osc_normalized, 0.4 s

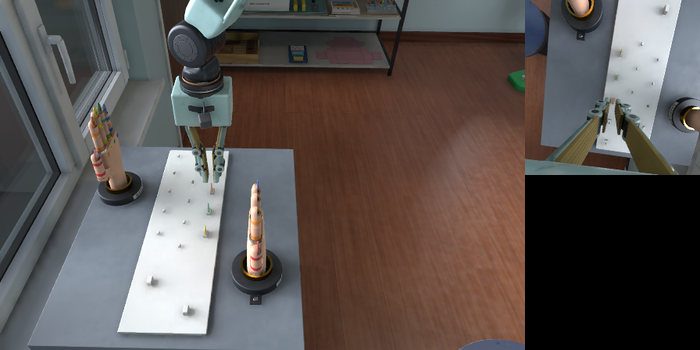R 880 -352 862, 0 0 -100, 100 2 0, 14. Base. Camera 741 404 1544, 1 -74 -67, -100 -2 1

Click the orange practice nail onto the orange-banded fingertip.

[0.006, 0.000, -0.042, 0.000, 0.000, 0.000, 0.84, 0.000, 0.000, 0.000]
